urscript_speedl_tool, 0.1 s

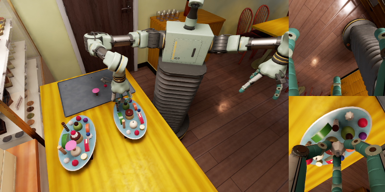R -99 593 509, 0 100 0, 71 0 70, 27, tips 0 -20 146, 20 11 147, -18 11 146. L 555 455 488, 0 100 0, -97 0 -25, 142, tips 0 82 147, 71 -41 147, -71 -41 147. Base. Camera 766, 3 74 67, 100 -4 0

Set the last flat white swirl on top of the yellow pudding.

speedl(in_tool([-0.100, 0.012, 0.091, 0.07, 0.02, -0.07]), a=5) # right
rq_move(233) # right
set_thumb([0.000, 0.000, 0.000]) # right
set_index([0.000, 0.000, 0.000]) # right
set_middle([0.000, 0.000, 0.000]) # right
speedl(in_tool([0.002, -0.005, 0.001, 0.00, 0.00, 0.00]), a=5) # left
rq_move(0) # left
set_thumb([0.000, 0.000, 0.000]) # left
set_index([0.000, 0.000, 0.000]) # left
set_middle([0.000, 0.000, 0.000]) # left
set_base([0.000, 0.000, 0.00])
